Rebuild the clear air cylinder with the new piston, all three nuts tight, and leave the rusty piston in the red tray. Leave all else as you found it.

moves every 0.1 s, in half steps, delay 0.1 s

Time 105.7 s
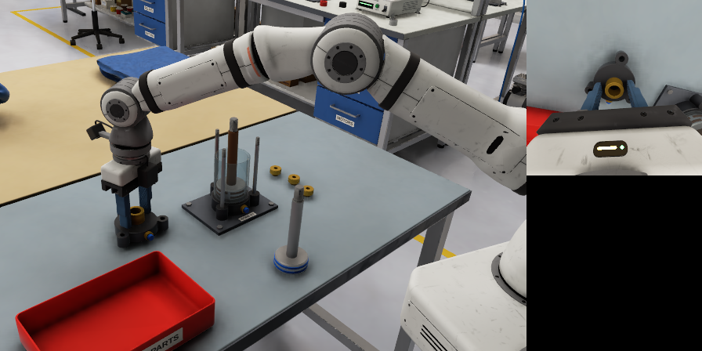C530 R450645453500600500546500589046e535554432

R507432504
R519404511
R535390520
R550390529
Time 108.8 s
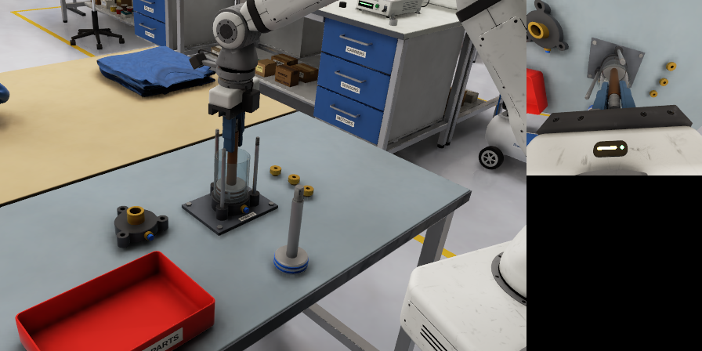C530 R493618478500600500546500589020e567518439

R500452500
R500428500
R501420498
R500416500
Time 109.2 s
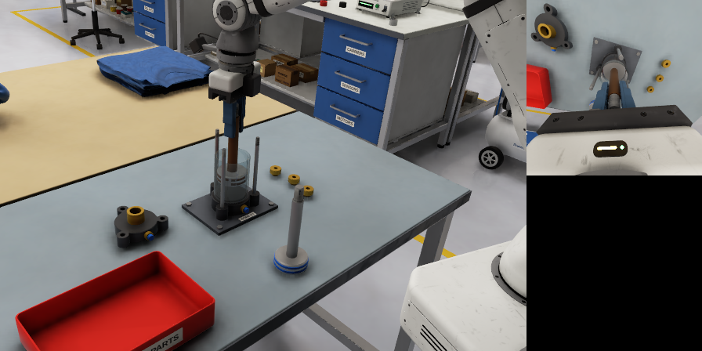C530 R493606478500600500546500589020e571515438

R500418500
R500416500499496502500
R499416495500490500500
R492424482500486500500
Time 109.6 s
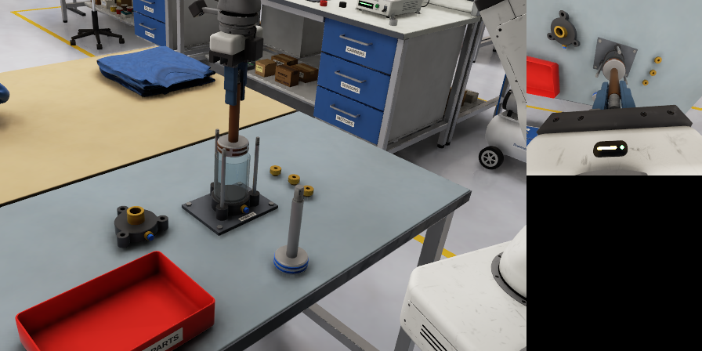C530 R493589478500600500544500590020e574512436

R484442459502484501500
R470462428502482501500
R460476401500482500500
R452490385500482500500
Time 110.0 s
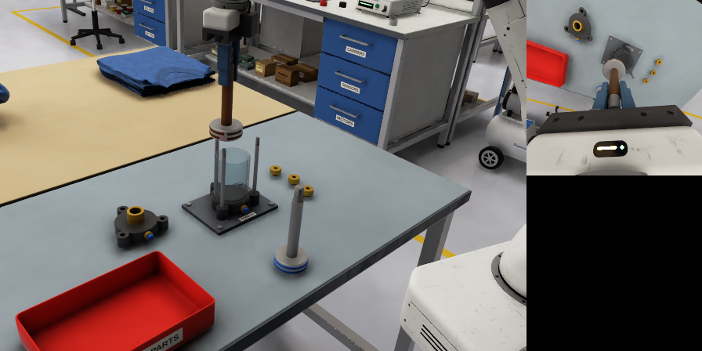C530 R487581464500600501532499595020e573511430

R453504384499482502500
R453512384499482502500
R455518385498482499500
R454524386500482500500
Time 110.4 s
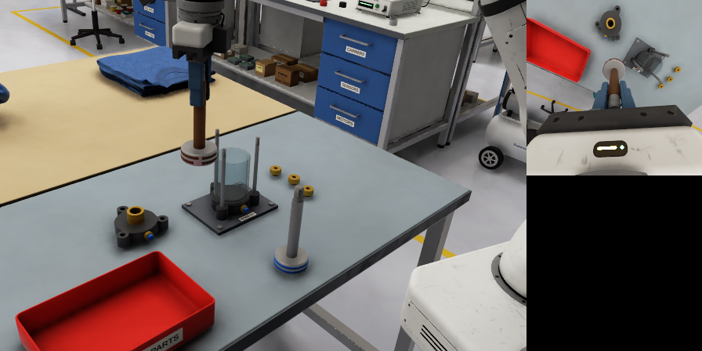C530 R478583440500600500520500598020e568513422

R454528386500482500500
R456532387500482500500
R455536389500482500500
R456544392500482500500
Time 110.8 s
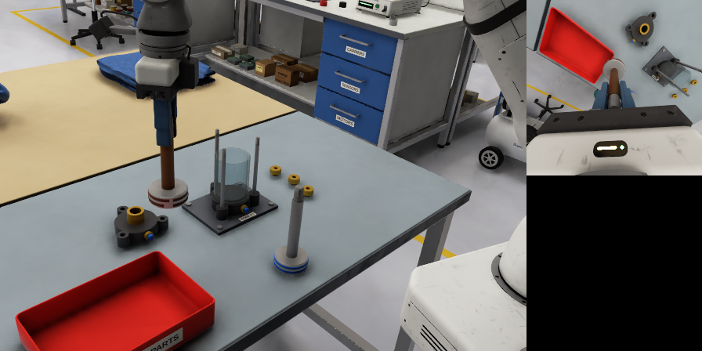C530 R468590417500600501507499600020e560518413

R456548395499482502500
R460558401500482500500
R464564413500484500500
R476562438500486500500
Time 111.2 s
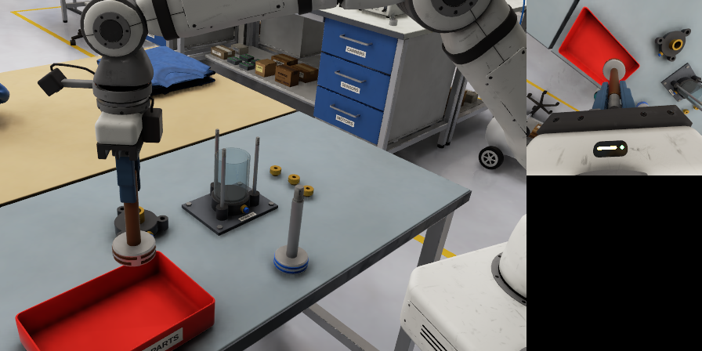C530 R459603397500600501494499600020e551527404

R486550464497488501500
R495528488
R499508497500498500500
R502496501
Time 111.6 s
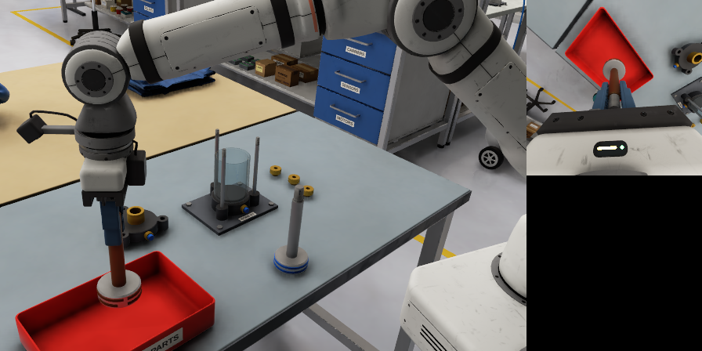C530 R457610392500600500489500599020e548531402

hold
hold
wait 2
R502496501
hold
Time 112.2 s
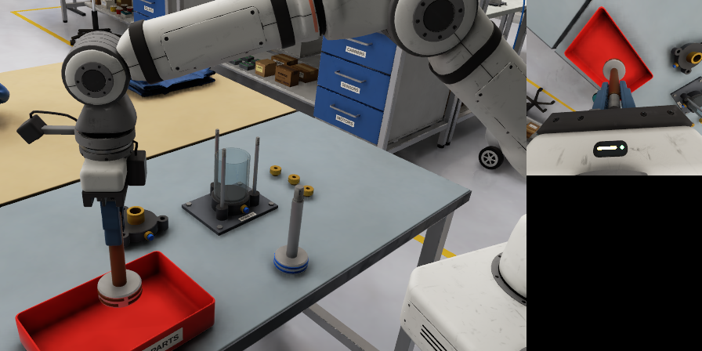C530 R457610392500600500489500599020e548530402

hold
hold
R500522500
R500548500
R502566501
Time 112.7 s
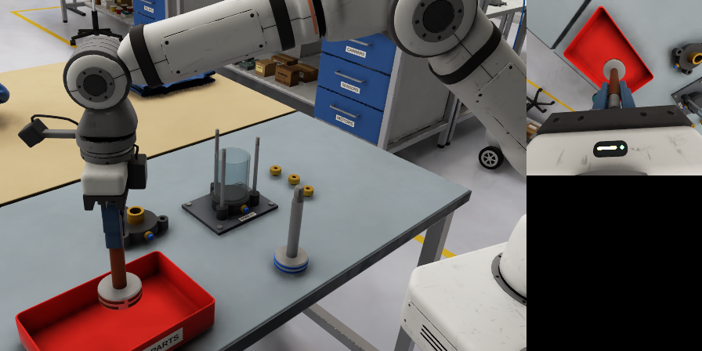C530 R457615392500600500489500599020e547532402

R502562501
R502546501
R500528500
R501510498
